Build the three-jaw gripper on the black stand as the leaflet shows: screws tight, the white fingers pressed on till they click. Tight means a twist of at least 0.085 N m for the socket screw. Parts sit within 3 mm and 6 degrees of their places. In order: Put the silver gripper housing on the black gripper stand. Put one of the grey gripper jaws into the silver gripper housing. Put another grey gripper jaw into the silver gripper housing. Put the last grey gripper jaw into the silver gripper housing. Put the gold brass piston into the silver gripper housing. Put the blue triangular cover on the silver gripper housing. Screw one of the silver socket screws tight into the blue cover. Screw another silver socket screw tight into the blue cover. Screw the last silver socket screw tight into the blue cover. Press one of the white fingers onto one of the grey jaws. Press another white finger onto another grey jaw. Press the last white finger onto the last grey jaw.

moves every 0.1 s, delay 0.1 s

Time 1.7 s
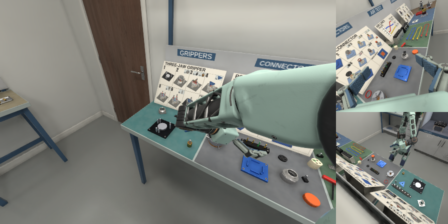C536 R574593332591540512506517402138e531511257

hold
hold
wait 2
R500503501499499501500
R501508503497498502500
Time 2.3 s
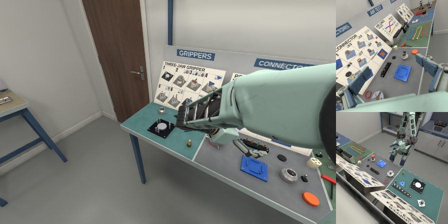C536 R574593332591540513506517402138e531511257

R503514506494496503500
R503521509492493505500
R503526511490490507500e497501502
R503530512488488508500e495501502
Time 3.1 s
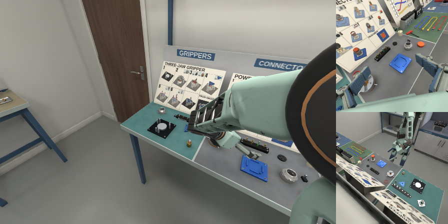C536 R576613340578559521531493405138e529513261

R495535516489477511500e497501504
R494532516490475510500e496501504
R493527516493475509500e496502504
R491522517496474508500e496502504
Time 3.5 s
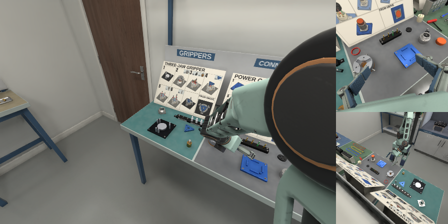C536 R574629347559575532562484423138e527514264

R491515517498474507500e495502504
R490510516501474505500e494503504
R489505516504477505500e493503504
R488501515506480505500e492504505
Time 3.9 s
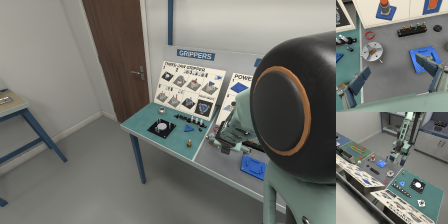C536 R570637354535581547588489453138e525515267

R489494516509483503500e491504505
R493488517511486501500e491504505
R495484515512488501500e490504505
R496483514512490500500
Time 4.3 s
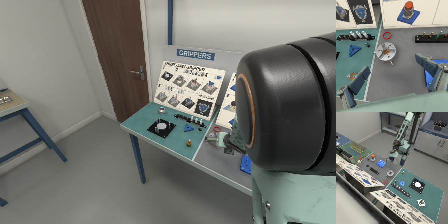C536 R566635361517575564597498476138e521517269

R498482512511493499500
R499483510510495499500
R501486507508497499500e493503503
R501490505506498499500e493503503
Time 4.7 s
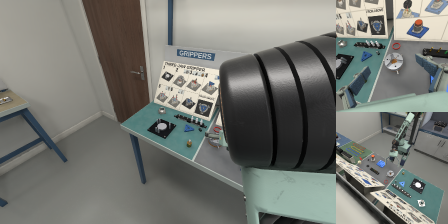C536 R565628366509563577599500488138e518518270

R500494503e496502501
Re499501500
R500499501501499500500
hold
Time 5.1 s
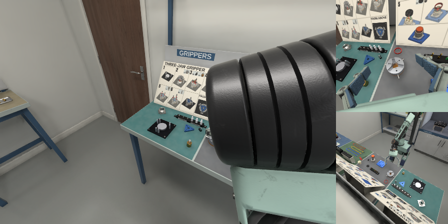C536 R565625368508559580599500490138e517519270

R500501500500500500500
R500502500500501500466
R500510504500500500500
R501520509
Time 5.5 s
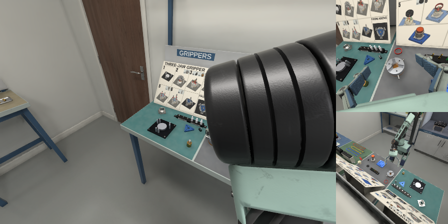C536 R565625368508559581599500490136e516519271

R502527512
R501529512500499499500
R501527510
R501523509
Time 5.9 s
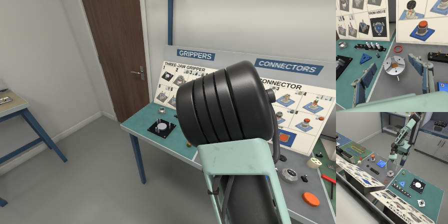C536 R566635372508559581600500491104e512528284

R501518507
R500516505
R500514504
R500512504
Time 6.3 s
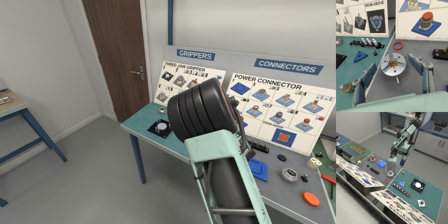C536 R566644376508559581600500491104e510537293

R500508502
hold
hold
R500499500500500500460
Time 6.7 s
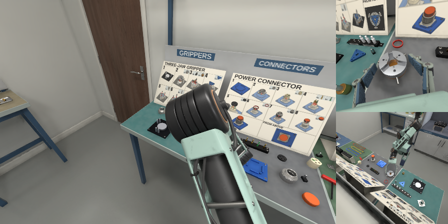C536 R566648377508559581600500491104e509540296

R500500500500500500460
R500500500500500500460
R500500500500500500460
R500500500500500500490
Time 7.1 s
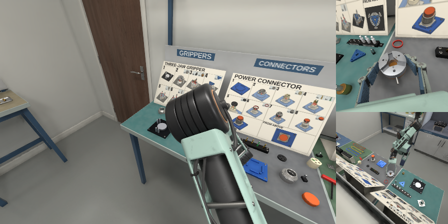C536 R567647377508559581600500491084e509540296

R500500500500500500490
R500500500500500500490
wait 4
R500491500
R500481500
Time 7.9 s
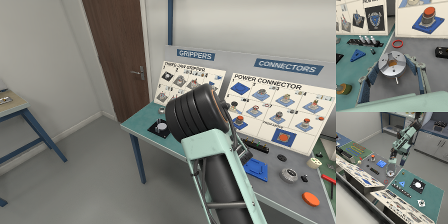C536 R567647377508559581600500491084e509540296

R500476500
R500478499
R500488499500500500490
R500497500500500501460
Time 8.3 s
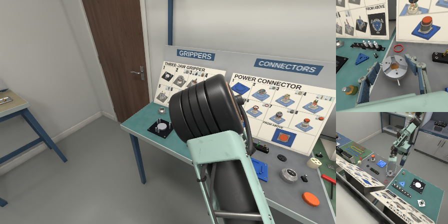C536 R567639377508559581600499491085e511533289

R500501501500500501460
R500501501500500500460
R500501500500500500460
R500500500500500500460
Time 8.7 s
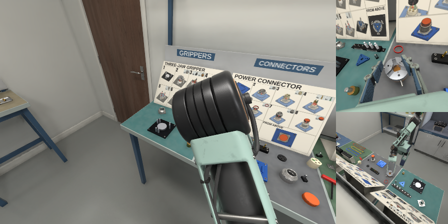C536 R567638377508559581600500491057e511532289

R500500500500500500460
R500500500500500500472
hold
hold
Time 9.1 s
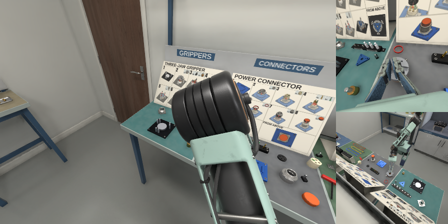C536 R567638377508559581600500491000e512532289

R500500500500500500540
R500500500500500500540
R500500500500500500540
R500500500500500500540
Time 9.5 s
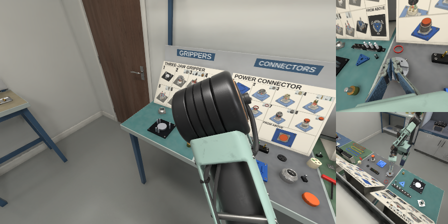C536 R567638377508559580600500491007e512532289

R500500500500500500540
R500500500500500500540
R500500500500500500540
R500500500500500500540
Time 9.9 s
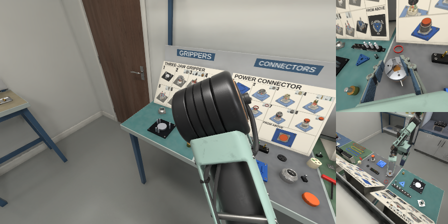C536 R567638377508559580600500491062e512532289

R500500500500500500528
hold
hold
hold
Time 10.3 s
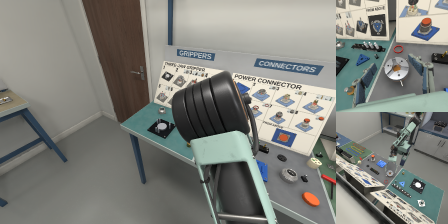C536 R567638377508559580600500491104e512532289

R500499499
R500492498
R499486495500499500508
R499486488
R499490482
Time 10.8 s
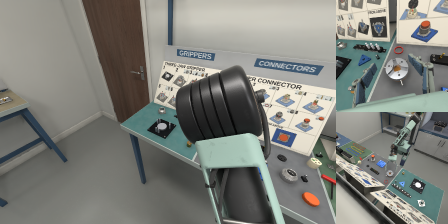C536 R566634375507559581600500491107e513529286

R498493481
R499496484
R499498491
hold
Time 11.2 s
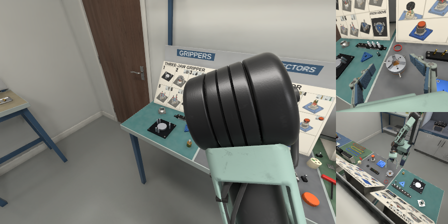C536 R566632367507559581600500491112e514524279

hold
hold
R503509507500500500492
R505518514
R506523517
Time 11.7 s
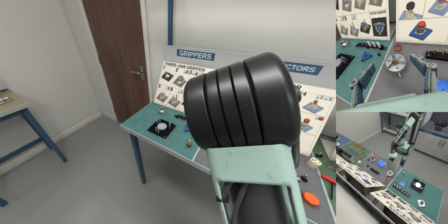C536 R566633369507559581600500492111e514525281

R505521514500501500500
R503519509
R500517507
R501514505
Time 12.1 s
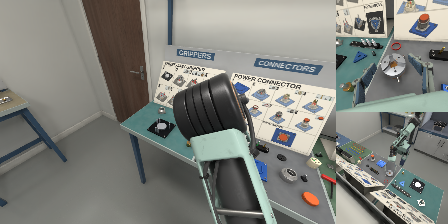C536 R568642374507559580600500491104e512534292

R500512503
R500508501
hold
R500500500
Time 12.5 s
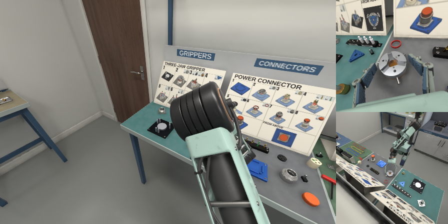C536 R568647376508559580600500491104e511539296

R500500500500500500460
R500500500500500500460
R501500500500500500460
R501500500500500500460
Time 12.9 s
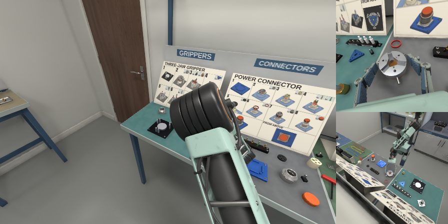C536 R568647376508559580600500491092e511539296

R500500500500500500490
R500500500500500500490
R500500500500500500490
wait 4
R500491500
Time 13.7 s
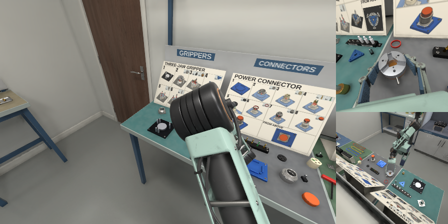C536 R568647376508559580600500491083e511539296

R500481500
R500476500e502483483
R500478500
R500486500
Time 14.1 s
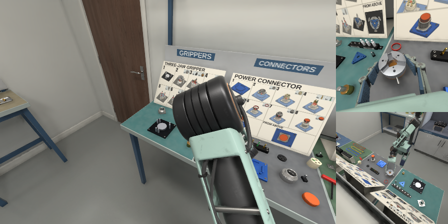C536 R568641376508559580600500491083e512534292

hold
hold
hold
hold
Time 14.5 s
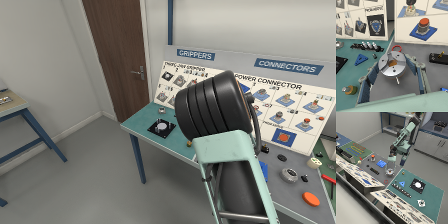C536 R569638376508559580600500491083e513532289

R493492503500497500500
R485486506500492500500
R476486509500487500500
R470491511501484500500
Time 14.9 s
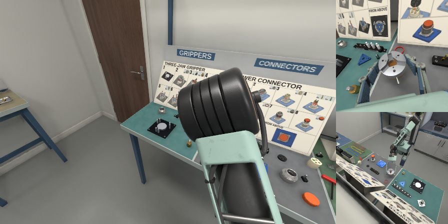C536 R565636377503559580600500496083e514530287

R466495513500482500500
R465495513500481500500
R466496513500481500500
R466496512501482500500e501508510
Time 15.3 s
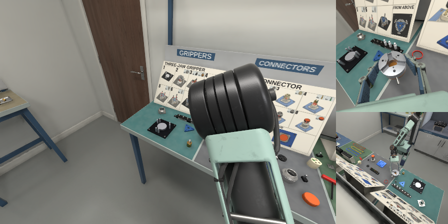C536 R551633383482559578597500523083e517529287

R466496512501482500500
R465495512500481500500
R466495513500481500500
R466496513501481500500
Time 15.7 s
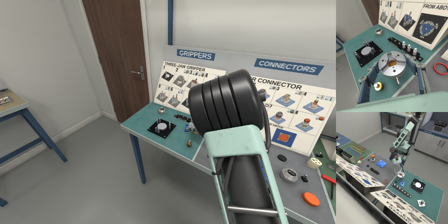C536 R536632389460559570587500549083e518532292

R465496512501481500500
R466495512500482500500e498515514
R465495512500482500500
R465496513501482500500
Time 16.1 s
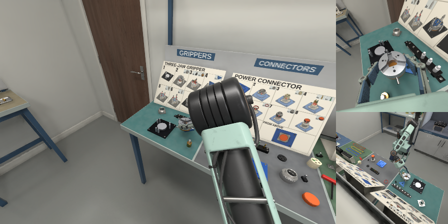C536 R521630394442560556569500572083e518538298

R466495513501481501500
R467495512501481501500
R466496512501482500500
R465496512501482500500
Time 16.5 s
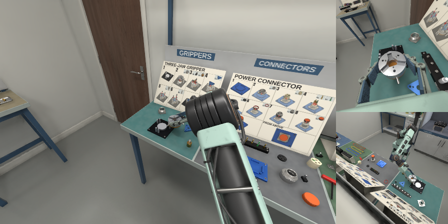C536 R506628400428559536545500589083e520547305

R467496511500483501500
R470498510500484501500
R477503508501488501500
R483506505501492501500
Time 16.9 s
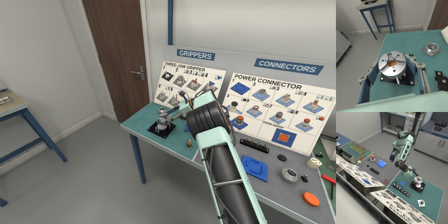C536 R492628405422560516521501598083e522560314

R493504503501496501500
hold
hold
R500498499
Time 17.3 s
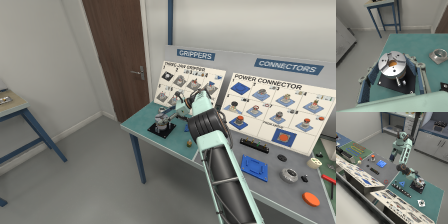C536 R488630407420559510512500599083e524567317

hold
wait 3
R501498500
hold
hold
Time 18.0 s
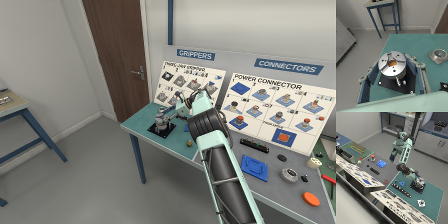C536 R488630407420559510513500599083e524567317

hold
R500503504500501500500
R500507507500502500500
R500511505
R500511502
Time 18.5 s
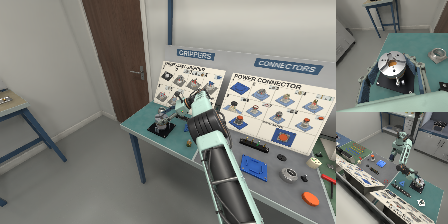C536 R488632409420560511514500599083e525569317

R500513500
R501513500
R501510499
R501508499
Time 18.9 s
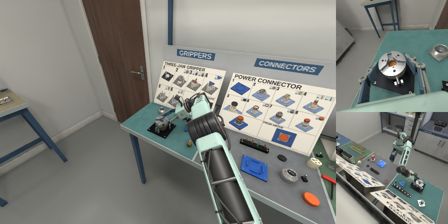C536 R488637409420559512515500599083e525572318

R500507499
R500507500
hold
R500501499
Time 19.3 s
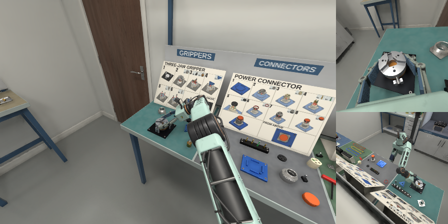C536 R488641409420559512514500599083e525574319

hold
hold
R500500499
R499500500500500500517
hold
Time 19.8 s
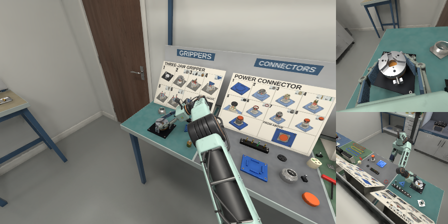C536 R488641409420559512514500599084e525574319

R500500500
hold
hold
hold
R511494497500501499500
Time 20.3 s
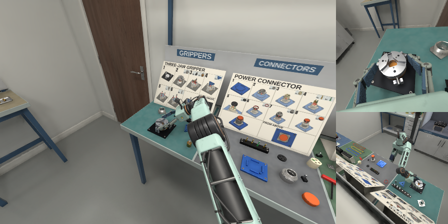C536 R488641409420559512514500599100e525574319

R524489493500502499500
R537488486500504499500e502476492
R543492481499506499460e500472489
R546494476499508499460
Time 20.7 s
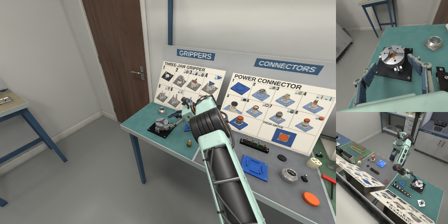C536 R499637405421560516519499598100e525567317

R549496474499509498460
R550498473499510498460
R550499473499510498471
R549499472499509498500e508482490
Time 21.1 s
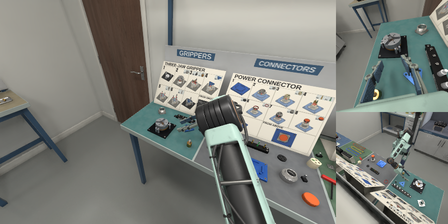C536 R520636393426561527534499594054e527554311

R550499472498510498500
R549499473498510498500
R551499472498510498500
R549499472498509498500e513490493
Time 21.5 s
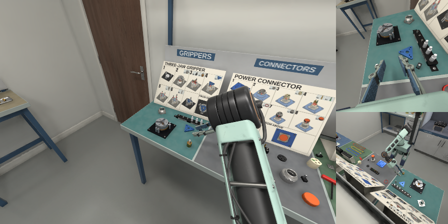C536 R541635381432564537548500588046e532546306

R549499473499509498500e513492494
R548499473499509498500e515493495
R549498472498510499500e517493495
R549498472498510499500e518495496
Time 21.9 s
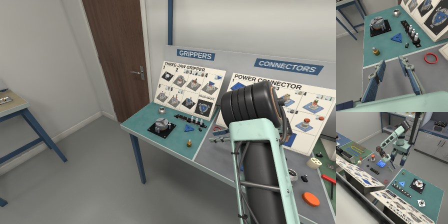C536 R562635369440566546560499580046e538541303

R549499472498510498500e519496496
R548499472498510498500e520498496
R549498472499510499500e522499497
R548499472499509499500e522501497
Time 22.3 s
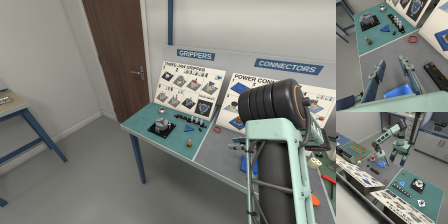C536 R584634356449568553572500569046e546539302

R550499472498510498500e523502497
R548499472498510499500e524503497
R549498472498510499500e525504497
R549499472498510499500e526505496
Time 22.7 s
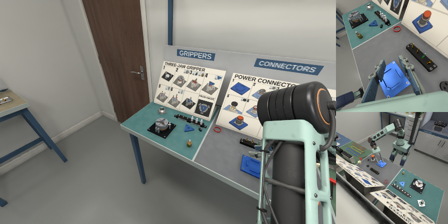C536 R605633344458569559581500558046e557540300

R549499472498510499500e526506495
R549499472498510499500e527506494
R548499472498510499500e527507494
R549499471498511499500e528508493
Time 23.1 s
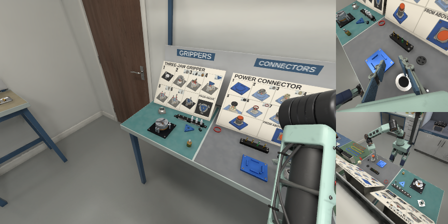C536 R626633332468572562589501545046e569543298

R548499472499511499500e527509491
R547499473499510498500e527510491
R543500476498509499500
R533504484498507499500
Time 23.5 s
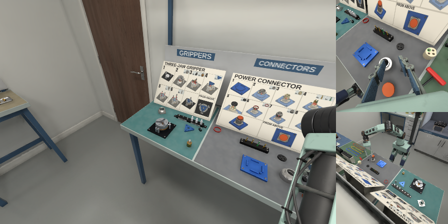C536 R647632319479573564595500531046e581547294

R521508493499505499500
R509505499500503499500
R503502499
hold
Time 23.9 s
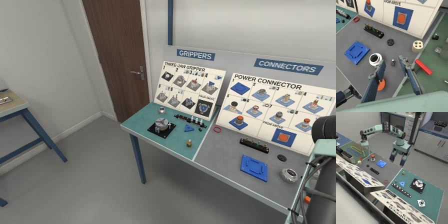C536 R655635316483574565597500525046e588550292

hold
hold
R498507505500501500472
R497514509
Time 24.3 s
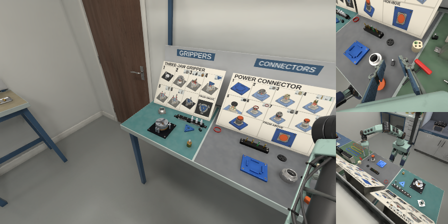C536 R655635316484574565597500525046e588550292

R496517510500501500500
R497516509
R497514508
R498512506
